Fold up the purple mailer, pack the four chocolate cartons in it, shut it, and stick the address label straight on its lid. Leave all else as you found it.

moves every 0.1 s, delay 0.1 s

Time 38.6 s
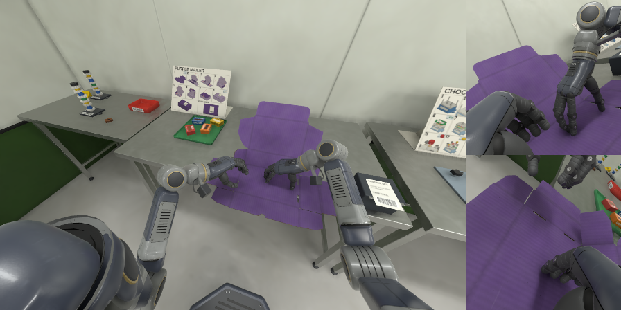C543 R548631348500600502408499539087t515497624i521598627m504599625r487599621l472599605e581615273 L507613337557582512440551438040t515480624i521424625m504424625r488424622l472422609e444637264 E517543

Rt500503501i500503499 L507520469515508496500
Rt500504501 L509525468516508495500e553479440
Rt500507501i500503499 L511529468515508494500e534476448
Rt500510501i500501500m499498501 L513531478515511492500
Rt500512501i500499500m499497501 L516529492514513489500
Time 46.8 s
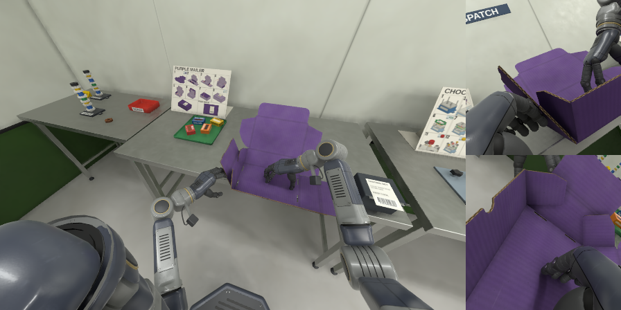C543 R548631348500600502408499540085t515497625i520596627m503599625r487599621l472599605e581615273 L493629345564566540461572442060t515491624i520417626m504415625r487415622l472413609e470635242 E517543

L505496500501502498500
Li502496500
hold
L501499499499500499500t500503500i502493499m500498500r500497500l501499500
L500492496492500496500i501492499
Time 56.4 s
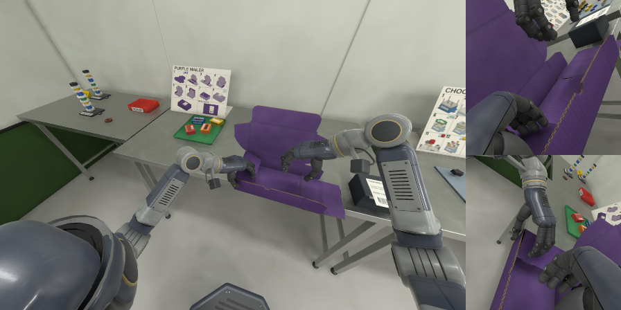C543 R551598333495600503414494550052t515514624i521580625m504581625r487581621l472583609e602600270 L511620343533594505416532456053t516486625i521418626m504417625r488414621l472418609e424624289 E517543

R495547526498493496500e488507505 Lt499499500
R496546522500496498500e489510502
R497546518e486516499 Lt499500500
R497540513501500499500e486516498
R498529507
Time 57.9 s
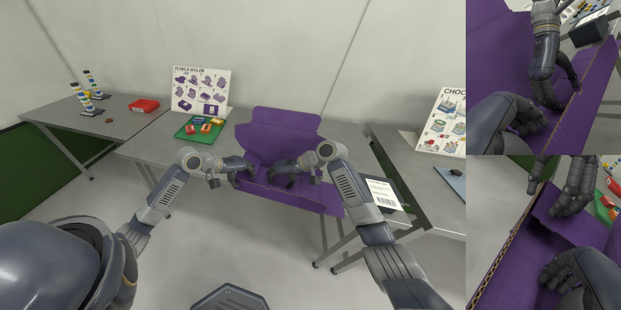C543 R548631348500600501409500542052t515513624i521579625m504580625r487581621l472583609e592609272 L511620344533594505416532456054t515487625i521418626m504418625r488415622l473416609e425624290 E517543

R500501501500500500500 L500501501500500500500
Rt499501501m499502501 Lr500508499
Lm500499500
R500501498i499502500
L499500499r499506500
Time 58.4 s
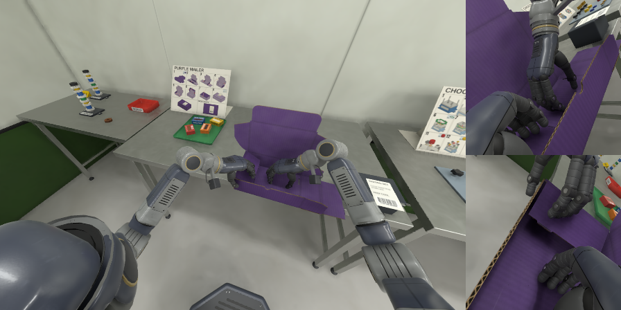C543 R548631348500600501409500542052t515514625i522581626m504581626r487581621l472583609e592609272 L511620344533594505416532457054t515488625i521418626m504419625r488418621l473416609e425624289 E517543

Rt500500499i499500500m500501500
R500504498i500499500 Lr499505500
R501512497i500498500 L498501500499499501500
R501518497499500500500m500501500 L497502500
R501519497 L497502500499499501500
Rt501500501i500497500
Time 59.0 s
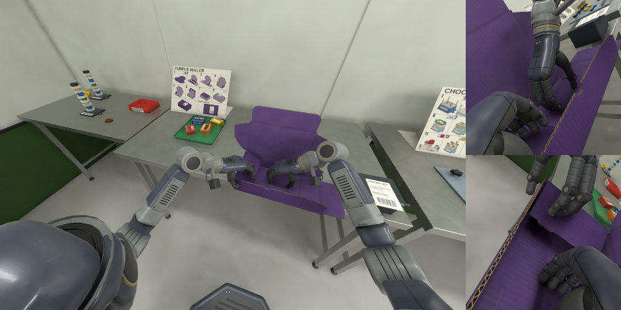C543 R548631348499600502409499542053t514513624i521582626m503581625r487581621l472583609e592610271 L511620344533594505416532457055t515488625i521418626m504418625r487418622l473416609e425625290 E517543

hold
hold
Ri501496500m501501500
R502519497498500500500t502501501 L500501501498500502500t500503500i500498500m500497500r500503499l500498500
L499501499498503507500r500502499
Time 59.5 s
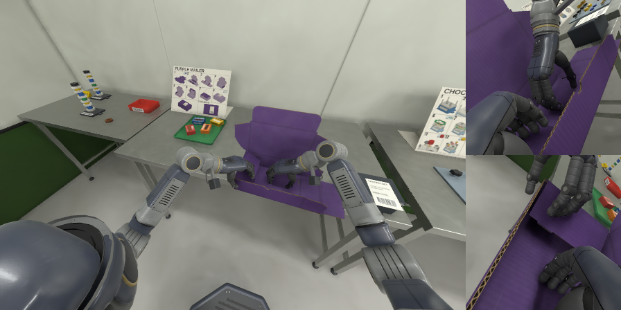C543 R548631348500600502409499542053t514513624i521582625m504581625r487581621l472583609e592610272 L511620344533594505416531456055t515488625i521418626m504418625r487418622l473416609e425625290 E517543

Ri501496500 L499501497497506510500t500505500i500495500m500495500r500499500l500498500
L500500497496507512500r501500500
Rt503501501i501495500m500500501 L500500498497508512500t500505500i500495500m500495500r501497501l500495499
L500501499498508511500r501497500
Rt503502501 L499501500500508510500t500506500i500495500m500495500r500494500l500495499
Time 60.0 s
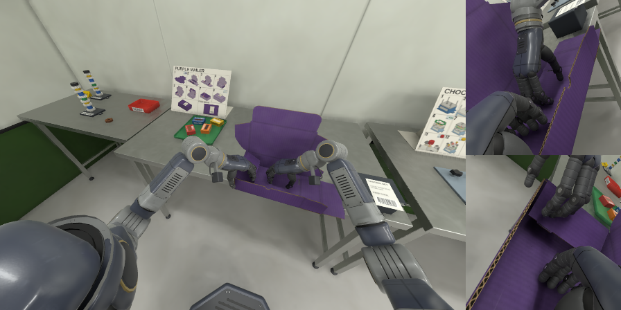C543 R549631348500600501410500543054t514513624i521581625m504581625r487581621l472583609e592609272 L510620342516599499407515465065t515493625i521413626m504413625r488414621l473412609e424616301 E517543

L498500501502508508500r500495500l500496499
Rt503502501 L498500502503509507500t500506500i500495500m500495500r500494500l500496499
Ri500495500 L498500503503509507500m500496500r500494500l500497499
L498500504504510507500t500502500r500498500
Rt503503501i500494500 L499501508507515505500
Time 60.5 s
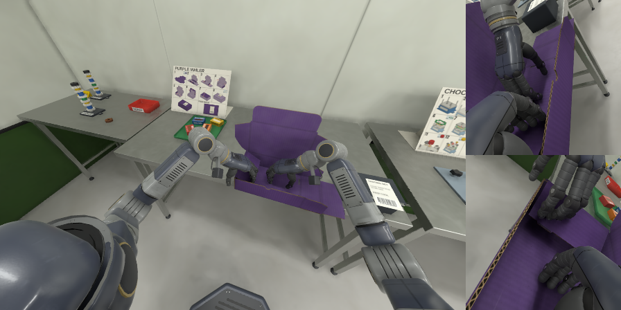C543 R549631348500600501409500542053t514512624i521581625m505580625r487581621l472583609e592609272 L508620343502600502402502481080t515501625i521406626m504406625r488405621l473406607e424609309 E517543

Rm499500500 L501502511509519503500t500497499i500502499m500502500r500504500l500501501
L503503514509518501500t500495500i500502500
Rm499500501 L505504514508515499500t501485501i500507501m500506500r500505500l500504501e501495504
Rt504503501 L506504512508512496500t501472499i499515501m500511500e499499500
L506504510507509495500t501473498i499516500m500511500r499505500l500504502
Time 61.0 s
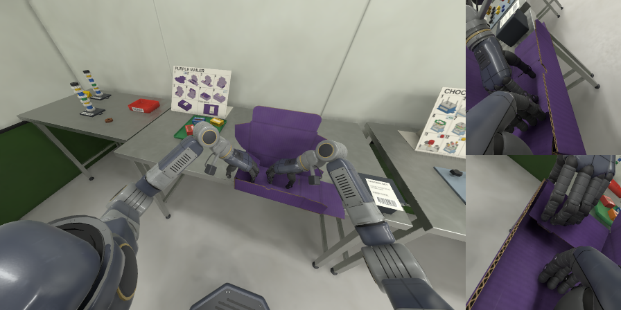C543 R548631348501600501409500542053t514513625i521581625m504580625r487581621l472583609e592609272 L509621349501599517401499512074t515496625i521408626m504407625r488408621l472407608e425605312 E517543

L505504511507508494500t501475495i499517498m500511499r499507500l500503501
L506504515507507493500t498512499i500501499m500501500r500505500l500505501
L509507522507505490500t497515499i500497499l500502500
R503519497t505504500 L511510526506504488500t496515500i500497500m500500501r500503500l500502500
Rm501501500 L507510519505503492500t499504500l500503500
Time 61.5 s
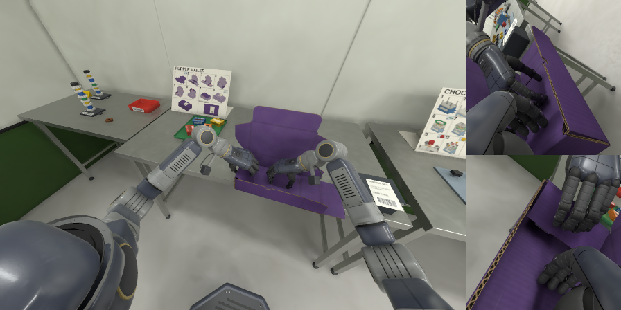C543 R549631348501600501409500542052t514513625i521579625m503580625r487581621l472583609e593609272 L512623357518594529404510527054t516486624i521418625m504417625r488415621l472413609e426609310 E517543

Ri500497500 L503508510504501497500t500495500i500501500m500505500r500505500l500506500
L500506505502500501500t501492500i500504500m499500500r500505500l500506500
Rt505504500 L499506503501500503500t501492500i500505500
Ri500497501 L498505503501500504500t500493500i500506500m500501500r500504500l500503500
L498504503500499504500t500494500i500506500m500502500r500503500l500503500
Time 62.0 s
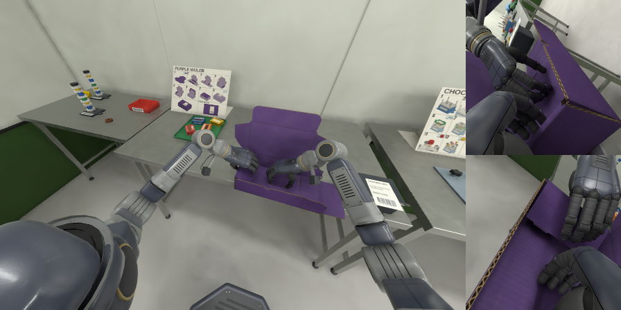C543 R549631348500600501409500542052t515513625i522579625m504581625r487581621l472583609e592609272 L514626363524591533406514531053t515485624i521417625m504419625r487421621l472420609e427611309 E517543

Ri499498500 L498504503500499503500t500495500i500506500m500503500r500503500l500503500
L498503503500500502500t500496500i499507500m500503500r500503500l500503500
L498503503t500497500i499507500m500504500r500504500l500503500
Rt505503500m500499500 L499502503499499501500t500497500i499507500l500503500
L499502503499499502500t500497499i500507499m500504499r500503500l500503500
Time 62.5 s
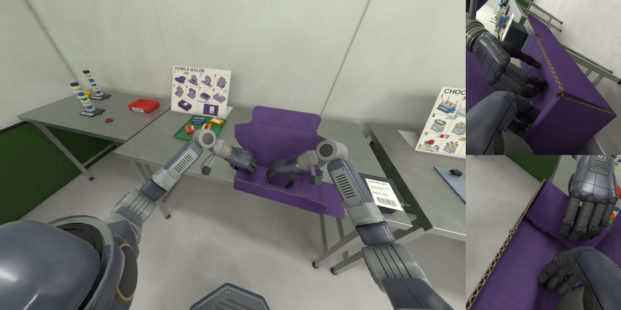C543 R549631348500600501409499542052t515514624i521580625m504581625r487581621l472583609e592609272 L512628364520592534405509531041t515478624i521421625m504422625r487426621l472424609e427610310 E517543

L498502503t500496499r500503500l500503500
L498502503500499501500t500496499i500506499m500504499r500503500l500503500
Rt505503501i499498501 L498501502499499501500t500496500i500506500m500503500
L499501502499499501500t500496499i499506500m500503500r500501500
Ri499499500m499499500 L499501503499499501500t500495499i499507500m500503500r500501500l500502500
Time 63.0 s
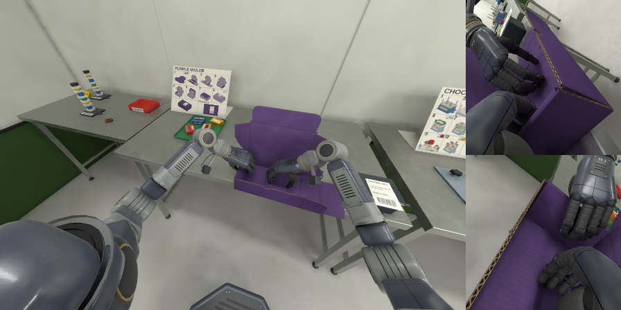C543 R549631348500600501409499542052t515513624i521580625m504581625r487581621l472583609e592609272 L511629365517593533405507529031t516473623i521427625m504427625r488429622l472428609e427609310 E517543

Ri499499500 Lt500494499i499508499m500504500l500503500
Rt506503501 L498502503500499502500t500494499m500505500r500502500
Rm501500500 L498502503t500493499i500509498m500505499l500503500
L498502503499499501500t501493498i500511498m500506499
Rt506502501 L498502503499499501500t501492498i500512498m500507499r500503499l500502500
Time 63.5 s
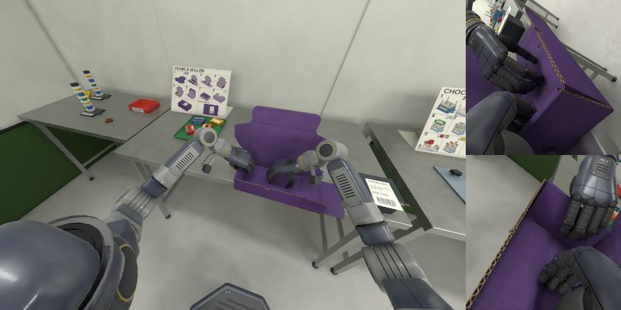C543 R549631348500600501409500542051t514514624i521580625m503580625r487581621l472583609e592609272 L511629365515594532404506529024t516467622i521428625m504429625r488430622l472432609e427608311 E517543

L498502503500499500500t501491498m500507499
Rt506501501 L497502503499499496500t501490497i499512498
L496502503498499491500t501488496i499512497
L496502503497499490500t501488496i499513497m500507498
L497502504497499490500t502487495m500508497l501501500
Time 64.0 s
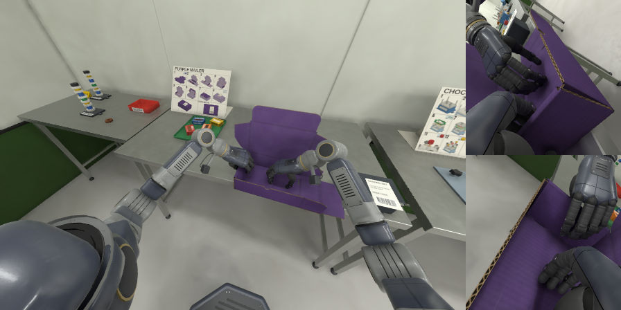C543 R548631348500600501409500542051t514514625i521580625m505580625r487581621l472583609e592609273 L511629365521593530405513528021t515466622i521430626m504430626r487430621l472433609e427611309 E517543

Rt507501500 L497502504498499489500t503485495i499515496m501510497l501502500e497509489
Ri499499500 L496501503498499489500t503484495i499515496r500504499
Rt507500500 L496501503497499489500t503484495i499515496m500510497
Rm499501500 L497501504497498489500t504483494i499515496
L498500503
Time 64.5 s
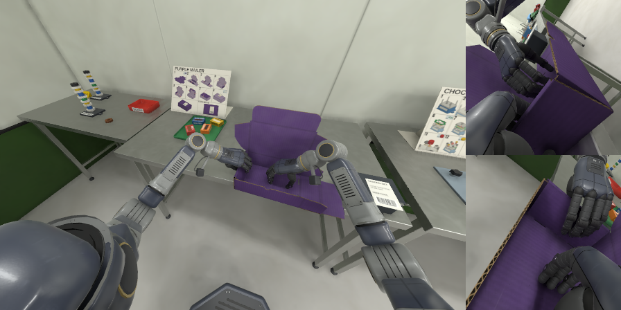C543 R548631348500600501409500542051t515514624i521580625m505580625r487581621l472583609e592609272 L510629365538589525409531527017t515464622i521433625m504431626r487430622l472429610e427615304 E517543

Lt504482493r501505499l500506499
Rt507501501 Lt504481493i500512496m501509497
Lt504480492i500512496r500505499l499506499
Rm500501501 Lt504479492i500512496r500505499
Rt508501501 Lt504479491i499512496r500505499
